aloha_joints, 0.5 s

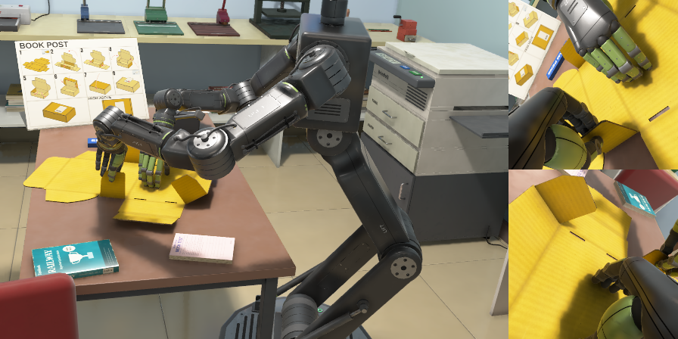R joints 38 17 -50 85 62 -71 -37, 448 10 17, -3 0 -100, 14 99 -1, 81, tips 15 1 125, 21 97 126, 4 99 124, -13 98 122, -28 98 106. L joints 55 34 -59 74 87 -62 -66, 556 136 60, 21 1 -98, -4 100 0, 0, tips 16 -45 120, 21 -57 124, 4 -59 123, -12 -59 122, -28 -60 109. Torso joints 433. Base. Camera 138 1577 762, 3 -91 -40, -100 -6 8
[0.952, 0.587, -1.022, 1.296, 1.513, -1.083, -1.157, 0.00, 0.016, -0.045, 0.120, 0.021, -0.057, 0.124, 0.004, -0.059, 0.123, -0.012, -0.059, 0.122, -0.028, -0.060, 0.109, 0.672, 0.292, -0.870, 1.491, 1.087, -1.238, -0.654, 0.85, 0.015, 0.001, 0.125, 0.021, 0.097, 0.126, 0.004, 0.099, 0.124, -0.013, 0.098, 0.122, -0.028, 0.098, 0.106, 0.433, 0.000, 0.000, 0.000]

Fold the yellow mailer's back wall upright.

[0.922, 0.641, -1.024, 1.425, 1.462, -1.040, -1.096, 0.00, 0.019, -0.066, 0.111, 0.020, -0.041, 0.118, 0.005, -0.052, 0.121, -0.012, -0.054, 0.120, -0.028, -0.057, 0.109, 0.654, 0.296, -0.876, 1.464, 1.086, -1.229, -0.675, 0.89, 0.015, -0.003, 0.125, 0.021, 0.097, 0.126, 0.004, 0.098, 0.125, -0.013, 0.098, 0.122, -0.028, 0.098, 0.106, 0.432, 0.000, 0.000, 0.000]
